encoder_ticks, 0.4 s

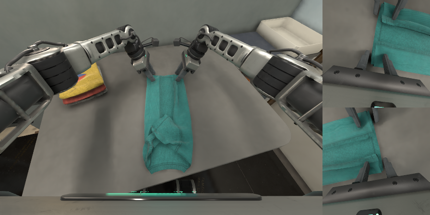R joints 69 12 -71 37 -90 73 -72, 595 -81 799, 0 42 -91, 100 0 0, 40. L joints 72 7 -82 34 -81 68 -70, 595 41 799, 0 -42 -91, -100 -1 0, 39. Torso joints 384. Base. Head 0 56. Camera 111 0 1245, 56 0 -83, 0 -100 0
2831,2182,1239,2468,1026,2876,1227,40,2871,2127,1115,2430,1128,2827,1255,39,384,0,0,2048,2048,2687

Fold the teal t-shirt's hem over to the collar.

2829,2182,1239,2468,1026,2875,1226,32,2867,2126,1114,2430,1128,2822,1254,32,384,0,0,2048,2048,2685
